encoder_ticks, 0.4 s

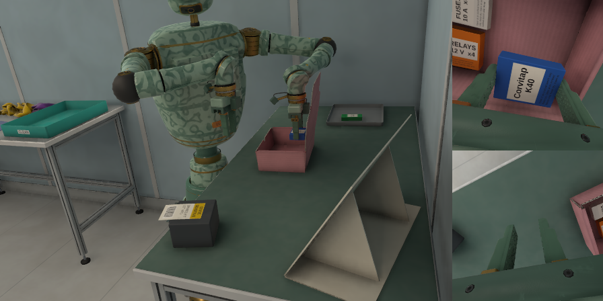R joints 92 31 -85 111 125 -116 93, 424 -103 191, 0 -1 -100, -44 90 -1, 30. L joints 82 52 -95 121 104 -98 140, 388 211 87, -1 0 -100, -64 77 1, 74. Torso joints 344. Base. Camera 1439 -661 595, -82 43 -38, 50 86 -12
3092,2400,1079,3311,3473,730,3101,30,2985,2637,969,3424,3233,938,3644,74,344,0,0,2048

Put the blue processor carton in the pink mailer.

3091,2400,1079,3310,3473,730,3100,30,2895,2613,958,3362,3115,1014,3597,59,344,0,0,2048
